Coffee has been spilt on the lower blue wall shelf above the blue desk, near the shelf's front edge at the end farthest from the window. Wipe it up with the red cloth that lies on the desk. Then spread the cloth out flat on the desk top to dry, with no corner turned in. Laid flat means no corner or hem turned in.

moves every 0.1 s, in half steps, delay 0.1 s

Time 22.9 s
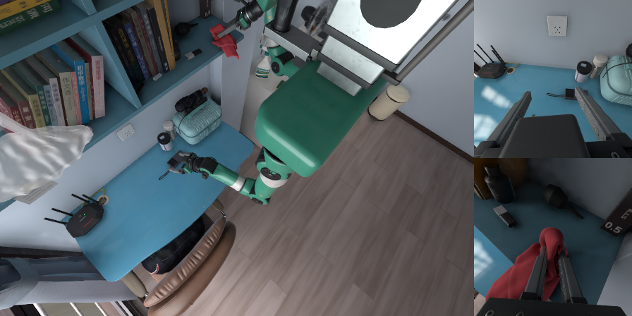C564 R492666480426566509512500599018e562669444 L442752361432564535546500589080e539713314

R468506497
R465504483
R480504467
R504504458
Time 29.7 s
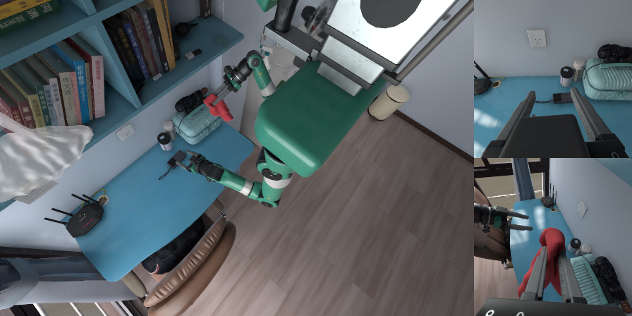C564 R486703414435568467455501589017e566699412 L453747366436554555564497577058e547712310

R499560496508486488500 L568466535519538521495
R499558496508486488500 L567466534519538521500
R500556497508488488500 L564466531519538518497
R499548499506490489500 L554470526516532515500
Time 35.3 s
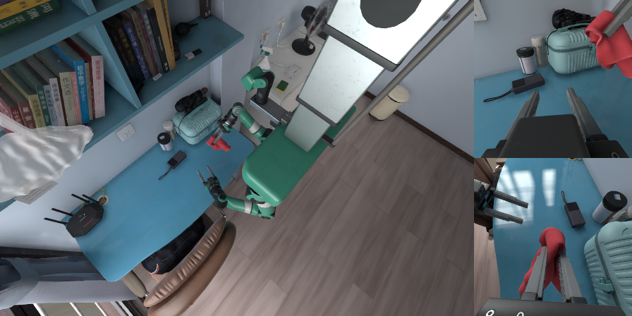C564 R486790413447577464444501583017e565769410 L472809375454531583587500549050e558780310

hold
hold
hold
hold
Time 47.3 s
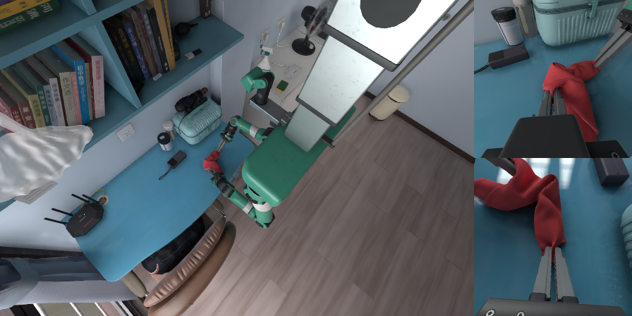C564 R494834420459582459431501572004e568771413 L481825382456555571585500553003e554780300

hold
hold
R495480494503500503500 L475484493497500508500
R486458488505498506500 L448468488492500518500
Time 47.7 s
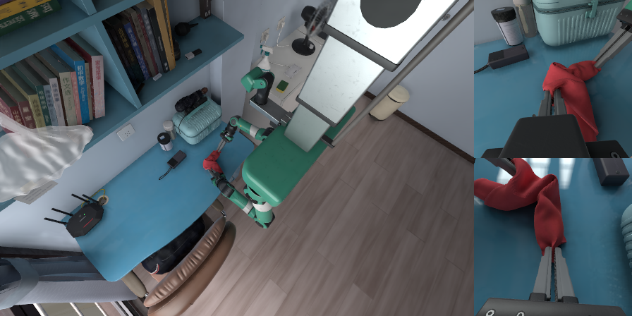C564 R494834420459582459431501572004e568771413 L481825382456555571585501553003e554780300

R474430481507498507500 L416448480486500529500
R467412476507496510500 L396436476483500538500
R466402475507496513500 L386430472480500540500
R464398473507496513500 L384426472480500543500
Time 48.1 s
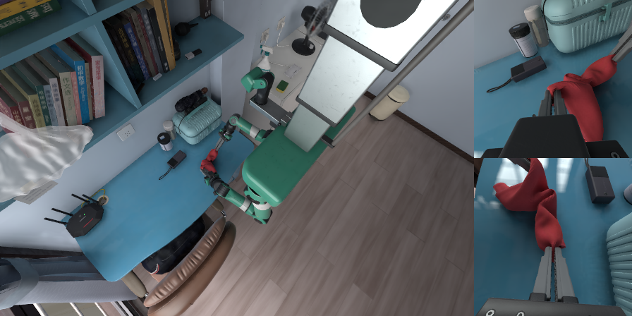C564 R489822417456581463430494571004e569772410 L467816379447552567584519551003e552782305

R464400473507494513500 L386426472479500542500
R461400476508494512500 L389424472479498542500
R460404480509492513500 L396422473479496542500
R457406483509490513500 L405420474479494542500
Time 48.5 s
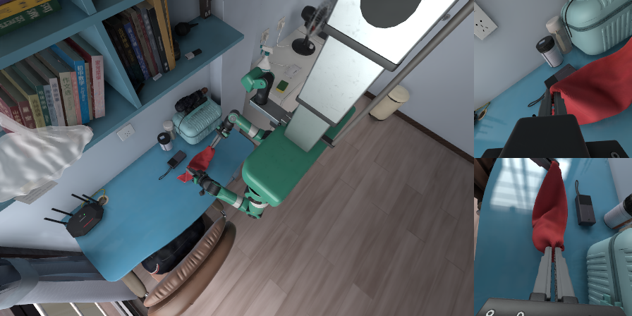C564 R483805412451580465429486569004e566771408 L447804374435545561576545547003e544784312

R455410487509488513500 L415418476479492542500
R451414491511486515500 L424418477477490540500
R451418494511484515500 L430416478477488540500
R449420495511484515500 L434416479477486540500
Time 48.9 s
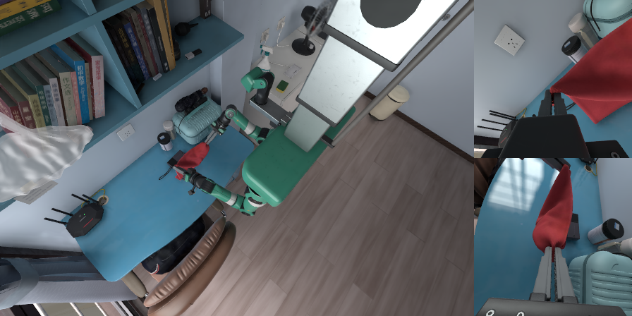C564 R475790410447578467426476562004e559766409 L433790370423536553560567543003e536784315

R449420495512484516500 L436418481477486540500
R452424495511484515500 L440420482477488537500
R461436496511486512500 L450432484480490532500
R469450496508490509500 L459446486485492525500
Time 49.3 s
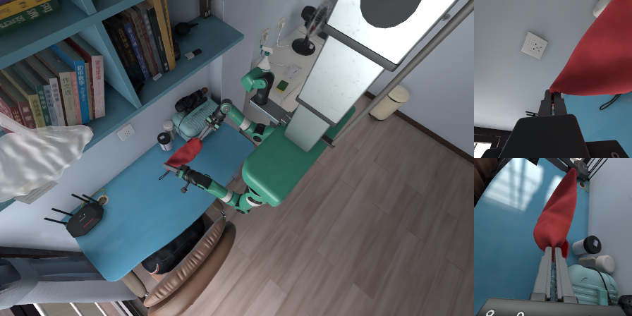C564 R467776410443575466423465553004e551759411 L422776367413523543540584536003e529784318

R482470498505494506500 L478468491
L489486494497498508500
hold
L500500500
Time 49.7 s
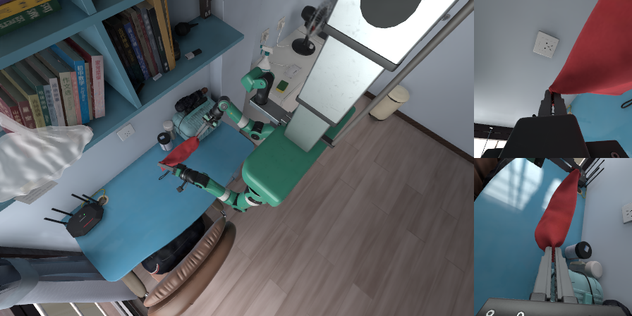C564 R464771409442575467422461549004e547754411 L418770365410518540532589533003e525783319

hold
hold
hold
hold
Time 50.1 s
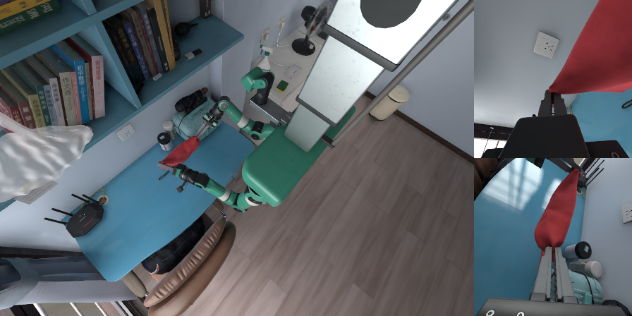C564 R464771409442574467422461549004e548754411 L418770365410517540531589533003e525783319

hold
hold
hold
hold
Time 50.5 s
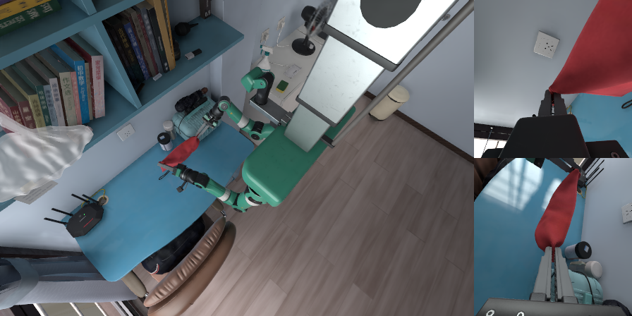C564 R464771409442574467422461549004e548754411 L418770365410517540531589533003e525783319

hold
hold
hold
hold
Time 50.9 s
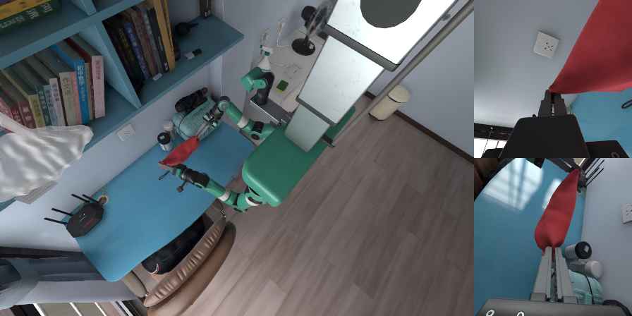C564 R464771409442575467422461549004e548754411 L418770365410517540531589533003e525783319

hold
hold
hold
hold
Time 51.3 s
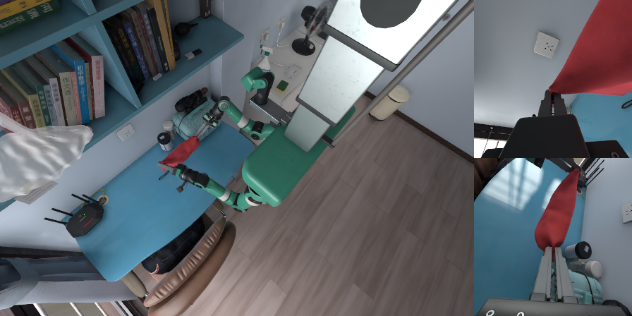C564 R464771409442574467422461549004e548754411 L418770365410517540531589533003e525783319

hold
hold
hold
hold
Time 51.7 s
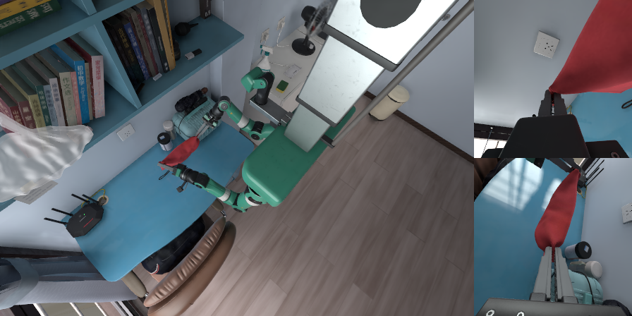C564 R464771409442574467422461549004e548754411 L418770365410517540531589533003e525783319

hold
hold
hold
hold
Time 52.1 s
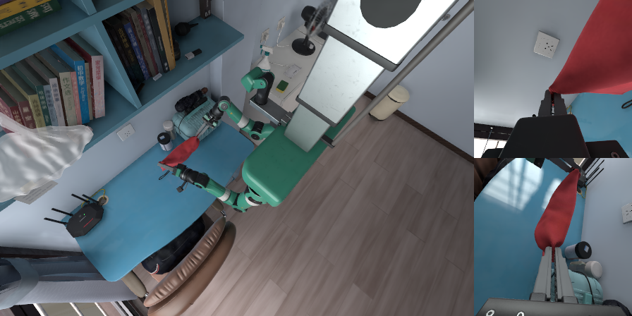C564 R464771409442574467422461549004e548754411 L418770365410517540531589533003e525783319

hold
hold
hold
hold
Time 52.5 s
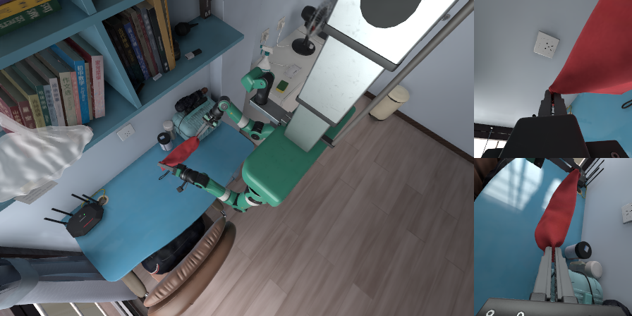C564 R464771409442575467422461549004e548754411 L418770365410517540531589533003e525783319

hold
hold
hold
hold
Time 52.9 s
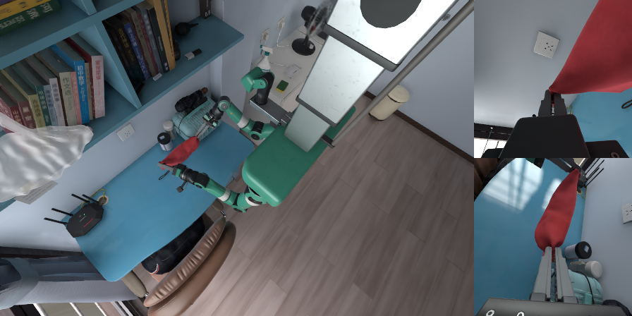C564 R464771409442575467422461549004e548754411 L418770365410517540531589533003e525783319

hold
hold
hold
hold
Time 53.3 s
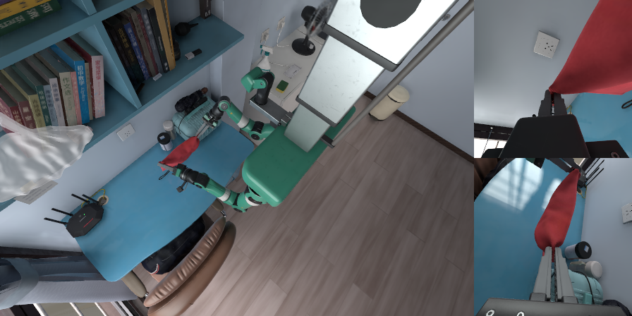C564 R464771409442575467422461549004e548754411 L418770365410517540531589533003e525783319

hold
hold
hold
hold
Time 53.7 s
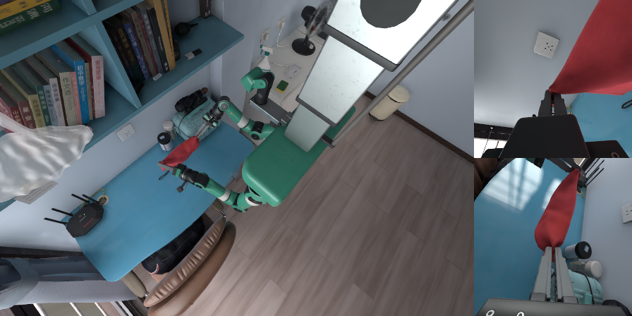C564 R464771409442574467422461549004e548754411 L418770365410517540531589533003e525783319

hold
hold
hold
hold
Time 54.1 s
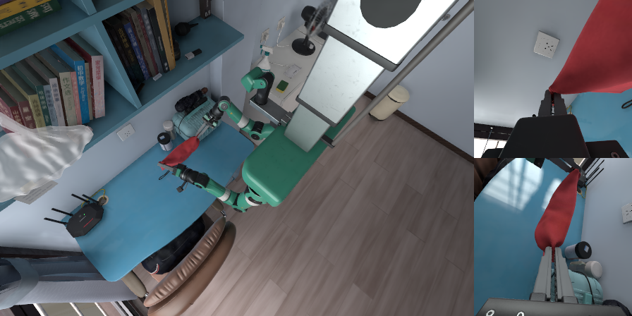C564 R464771409442575467422461549004e548754411 L418770365410517540531589533003e525783319

hold
hold
hold
hold
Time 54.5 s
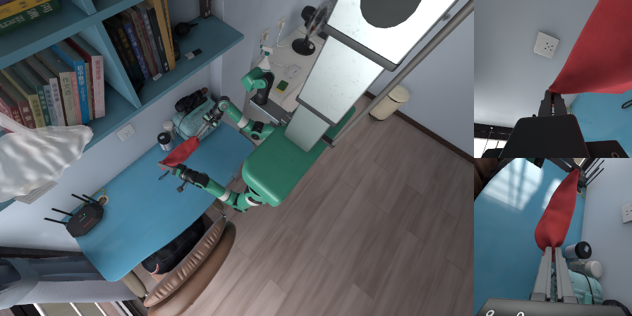C564 R464771409442574467422461549004e548754411 L418770365410517540531589533003e525783319

hold
hold
hold
hold
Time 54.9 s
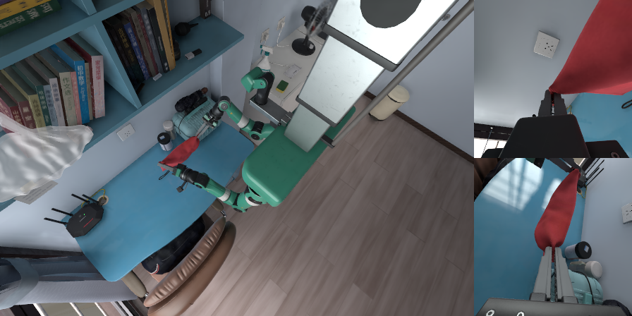C564 R464771409442574467422461549004e548754411 L418770365410517540531589533003e525783319

R499498499505496506500 L499498499
R499498499514492512500
R497496497521486519500 L499496496499500501500
R496496496526482522500 L497496494496500501500
